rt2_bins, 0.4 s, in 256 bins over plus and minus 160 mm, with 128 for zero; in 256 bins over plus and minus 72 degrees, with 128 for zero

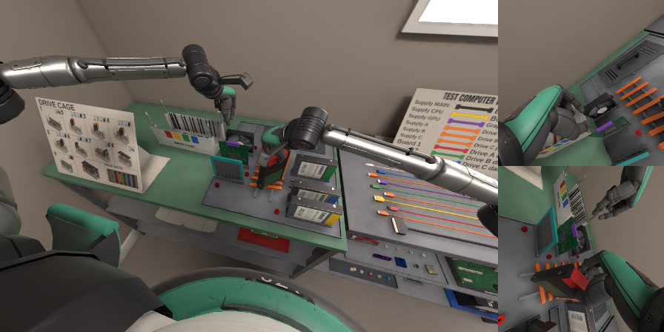R 459 49 173, 19 -14 -97, 64 77 2, 20, tips 15 27 124, 24 62 126, 7 63 125, -10 43 56, -22 41 51. L 529 223 233, 0 -1 -100, -100 -3 0, 8, tips 15 -30 124, 15 -63 125, 6 -44 74, -10 -40 66, -22 -39 60. Base. Head 17 49. Camera 88 23 563, 61 19 -77, 28 -96 -1

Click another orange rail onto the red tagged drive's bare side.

0 144 106 128 130 131 78 241 128 128 128 128 128 128 128 128 128 128 128 128 128 128 128 128 128 128 128 128 128 232 128 128 128 128 128 128 128 128 128 128 128 128 128 128 128 128 128 128 128 128
